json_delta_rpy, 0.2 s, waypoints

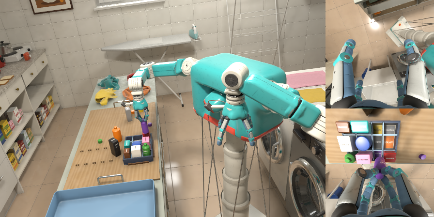R 345 -356 196, -2 1 -100, -97 -25 1, 12, tips 0 -12 123, 13 0 123, 0 14 123, -14 0 123. L 328 321 422, 0 0 -100, 0 -100 0, 126, tips 0 73 123, 73 0 123, 0 -73 123, -73 0 123. Base. Camera 935 913 996, -44 -76 -47, -83 55 -12

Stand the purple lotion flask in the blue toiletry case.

{"right": {"position": {"x": 4.5, "y": 7.8, "z": 0.7}, "rotation": {"roll": 0.1, "pitch": 0.0, "yaw": 0.2}, "grip": 0.00, "thumb": {"thumb_x": 0.0, "thumb_y": 10.6, "thumb_z": -5.6}, "index": {"index_x": -15.9, "index_y": 0.0, "index_z": -8.7}, "middle": {"middle_x": 0.0, "middle_y": -13.6, "middle_z": -8.0}, "ring": {"ring_x": 16.0, "ring_y": 0.0, "ring_z": -9.0}}, "left": {"position": {"x": -0.9, "y": -0.2, "z": 0.2}, "rotation": {"roll": 0.0, "pitch": -0.1, "yaw": 0.0}}, "base": {"forward": 0.3, "left": -0.1, "turn_left": 0.1}}
